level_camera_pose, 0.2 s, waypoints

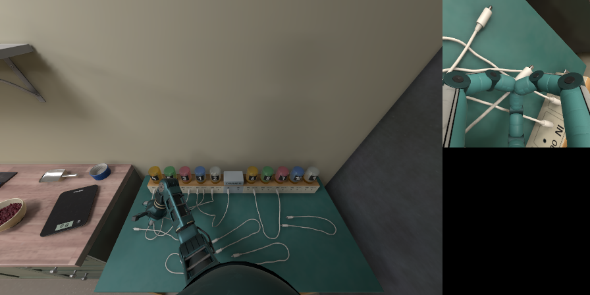R -343 739 332, -56 79 24, 1 -28 96, 1, tips 0 -10 137, 5 3 133, -9 5 137. Base. Head 17 43. Camera 801, 0 68 73, 100 0 0
R414685333444579524501472596001t500500500i500500500m500500500 B500500500 E500500

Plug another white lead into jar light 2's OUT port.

R426684337447578532517473595003t500515488i485491486m520488480 E499500
